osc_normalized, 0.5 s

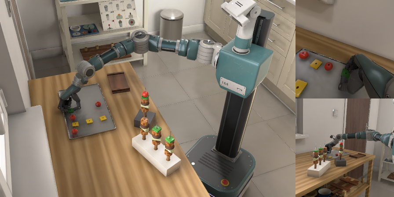R 641 -555 764, 19 29 -94, 82 -57 -2, 13, tips 17 26 107, 17 66 108, 6 44 74, -9 40 66, -22 39 60. Base. Camera 1335 469 1820, -61 -48 -63, -63 78 2

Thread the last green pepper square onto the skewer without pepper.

[-0.002, -0.001, 0.003, 0.000, 0.000, 0.000, 1.00, -0.002, 0.016, -0.010, 0.006, -0.012, -0.012, 0.000, -0.001, -0.021, 0.000, 0.001, -0.014, 0.006, -0.002, -0.015, 0.000, 0.000, 0.000]
